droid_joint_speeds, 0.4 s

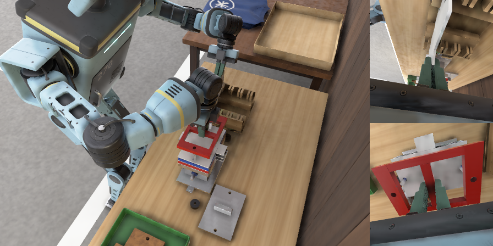R joints 114 29 -89 96 -88 92 -112, 505 -118 207, -1 -1 -100, 2 100 -1, 15. L joints 60 42 -30 113 83 -95 -41, 451 184 166, 0 -53 -85, 100 -1 1, 3. Torso joints 441. Base. Camera 714 -720 1005, -27 59 -77, 92 39 -2

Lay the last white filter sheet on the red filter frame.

[-0.04, 0.00, -0.02, 0.00, -0.03, -0.03, 0.00, 1.00, 0.00, 0.00, 0.00, 0.00, 0.00, 0.00, 0.00, 1.00, 0.000, 0.000, 0.000, 0.000]
